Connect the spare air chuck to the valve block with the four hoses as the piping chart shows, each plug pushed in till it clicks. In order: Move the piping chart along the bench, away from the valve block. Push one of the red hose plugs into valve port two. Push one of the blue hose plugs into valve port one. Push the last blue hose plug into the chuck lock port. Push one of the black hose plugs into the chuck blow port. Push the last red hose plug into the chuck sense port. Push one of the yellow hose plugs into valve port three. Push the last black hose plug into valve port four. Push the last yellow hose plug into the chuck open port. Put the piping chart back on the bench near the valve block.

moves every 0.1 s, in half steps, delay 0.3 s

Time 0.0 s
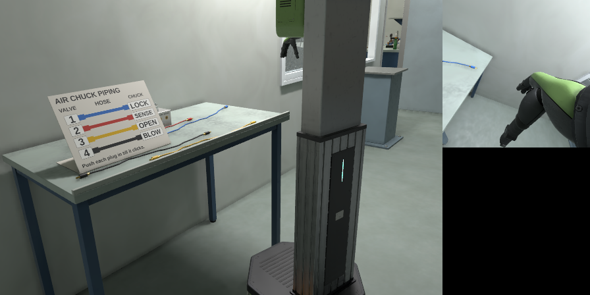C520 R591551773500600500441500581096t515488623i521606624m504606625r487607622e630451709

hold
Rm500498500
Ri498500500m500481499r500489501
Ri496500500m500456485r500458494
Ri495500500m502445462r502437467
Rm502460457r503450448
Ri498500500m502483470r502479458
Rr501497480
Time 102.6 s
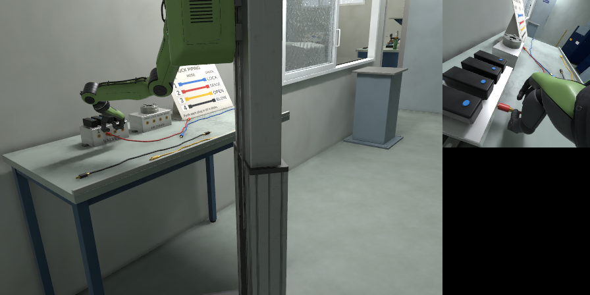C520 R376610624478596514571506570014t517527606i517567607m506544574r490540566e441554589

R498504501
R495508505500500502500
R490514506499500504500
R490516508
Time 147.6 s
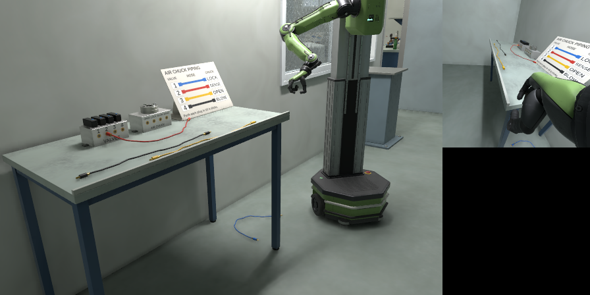C520 R599601743500593463404490474015t518526606i517568607m506543574r490540566e596522825

B450498528
B456498524
B462499520
B468499516
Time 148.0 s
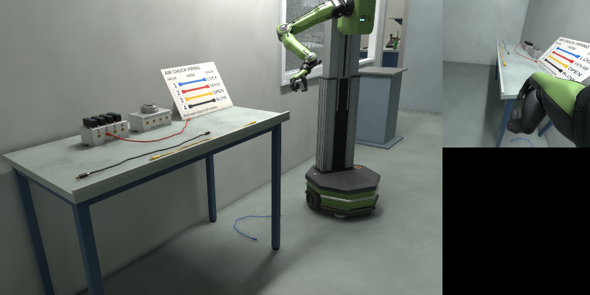C520 R603601756504593463407490465015t518526606i517568607m506543574r490540566e593522838

R500502500 B473499513
B480499511
B487499507
B493499504
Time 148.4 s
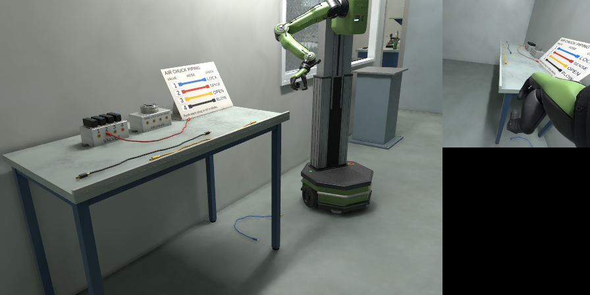C520 R605601766506593463409490459015t518526606i517568607m506543574r490540566e590522846

hold
R501500498
hold
hold
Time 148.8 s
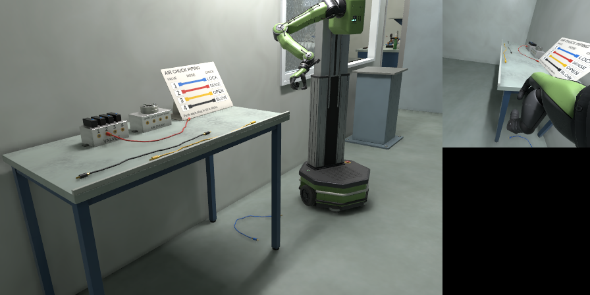C520 R606601770507593463410490457015t518526606i517568607m506543574r490540566e589521850

hold
hold
hold
B500500500 E498500
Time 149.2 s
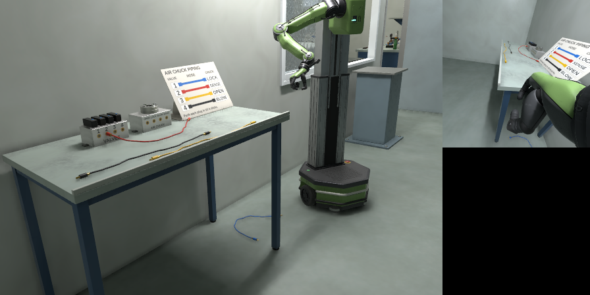C520 R606601769507593463410490457015t518526606i517568607m506543574r490540566e589521850

E482499
E455498
E420496
E388495
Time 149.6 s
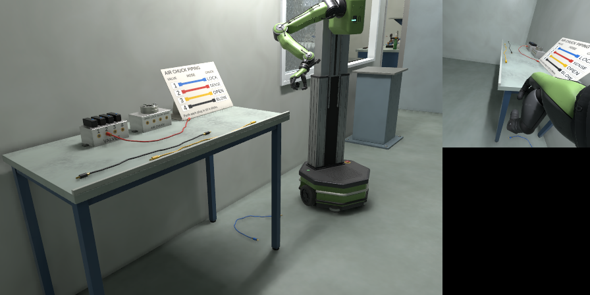C520 R606601769507593463410490457015t518526606i517568607m506543574r490540566e589521850

E364493
E351493
E351493
E365494
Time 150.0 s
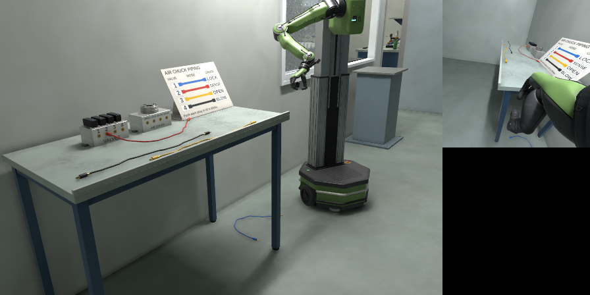C520 R606601769507593463410490457015t518526606i517568607m506543574r490540566e589521850

E390495
E425496
hold
hold
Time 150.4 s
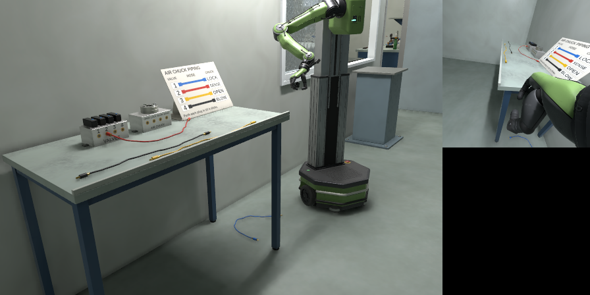C520 R606601769507593463410490457015t518526606i517568607m506543574r490540566e589521850

hold
hold
hold
hold
